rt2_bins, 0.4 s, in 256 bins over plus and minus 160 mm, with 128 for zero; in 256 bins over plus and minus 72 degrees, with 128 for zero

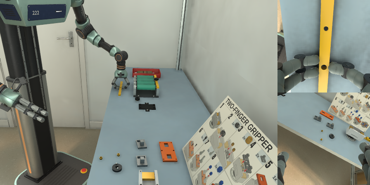R 387 -327 1003, 71 42 -56, 68 -60 41, 126, tips 0 -75 146, 12 74 147, -12 74 147. L 266 430 800, -2 -1 -100, 89 45 -2, 13, tips 0 16 129, 12 -15 131, -12 -14 131. Base. Camera 989 -798 1406, -39 83 -41, 90 44 3

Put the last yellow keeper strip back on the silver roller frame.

0 128 128 128 128 128 128 0 128 128 128 128 128 128 128 128 128 128 128 128 128 128 128 255 128 124 125 128 129 126 128 129 126 128 128 128
